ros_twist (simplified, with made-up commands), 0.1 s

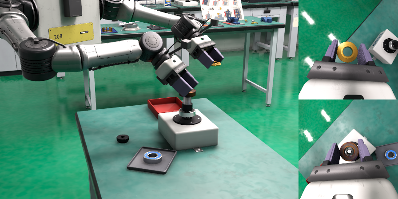R 663 1 166, 70 26 -67, 35 -94 0, 51. L 578 255 188, 80 2 -60, 2 -100 0, 55. Base. Camera 1361 -900 521, -65 68 -33, 73 69 -2

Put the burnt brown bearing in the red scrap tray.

right_twist: {linear: {x: -0.035, y: 0.020, z: 0.122}, angular: {x: -0.02, y: 0.04, z: 0.22}}
right_gripper: {position: 0.041}
left_twist: {linear: {x: 0.000, y: 0.000, z: 0.000}, angular: {x: 0.00, y: 0.00, z: 0.00}}
left_gripper: {position: 0.045}
cmd_vel: {linear: {x: 0.000, y: 0.000}, angular: {z: 0.00}}
